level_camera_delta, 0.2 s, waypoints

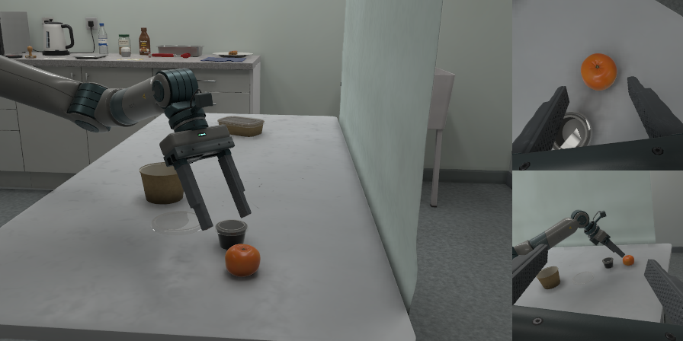R -605 104 690, 93 7 37, 32 36 -87, 128. L -52 345 848, 38 83 -42, -74 0 -68, 78. Camera 435, 0 29 96, 100 -1 0

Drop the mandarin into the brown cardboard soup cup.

R500500500500500500500 L504508495499505499500
